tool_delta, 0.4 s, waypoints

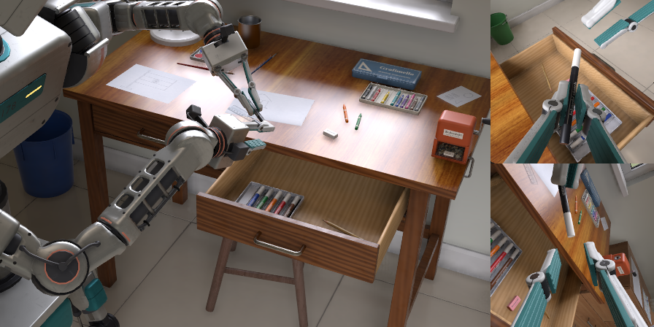R 53 932 1470, 56 37 74, 40 -90 15, 34. L 35 932 1601, 46 56 -69, -89 31 -34, 10. Camera 1823, 1 57 82, 100 -2 0

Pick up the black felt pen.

R501499501500500500500 L500501501499500501490
